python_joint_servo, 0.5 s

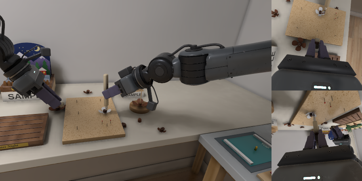R joints -4 8 -51 85 4 -23 4, 370 113 102, 56 58 -60, -72 70 0, 15. L joints 39 52 -83 71 -40 21 -169, 394 280 70, 0 -62 -79, -100 0 0, 16. Torso joints 640. Base. Camera -144 221 354, 85 -33 -41, -32 -94 10
right.servo_j([-0.073, 0.145, -0.893, 1.490, 0.061, -0.402, 0.065])
right.gripper.move(0.015)
left.servo_j([0.681, 0.903, -1.447, 1.234, -0.697, 0.374, -2.953])
left.gripper.move(0.016)
torso.move(0.640)
base.move(0.000, 0.000, 0.000)

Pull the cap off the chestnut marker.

right.servo_j([-0.056, 0.144, -0.901, 1.459, 0.062, -0.382, 0.079])
right.gripper.move(0.000)
left.servo_j([0.682, 0.905, -1.447, 1.236, -0.697, 0.373, -2.952])
left.gripper.move(0.000)
